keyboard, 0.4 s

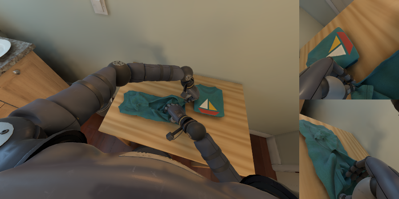R 110 611 241, -10 97 23, -38 -25 89, 40, tips 15 19 124, 21 74 125, 4 74 125, -13 75 122, -28 77 109. L 233 617 341, -17 98 5, -95 -18 25, 0, tips 15 -43 124, 22 -52 126, 3 -46 124, -13 -47 122, -28 -49 109. Camera 1430, 0 87 49, 100 0 0

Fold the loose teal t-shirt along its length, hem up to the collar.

R> f4 w1 e1
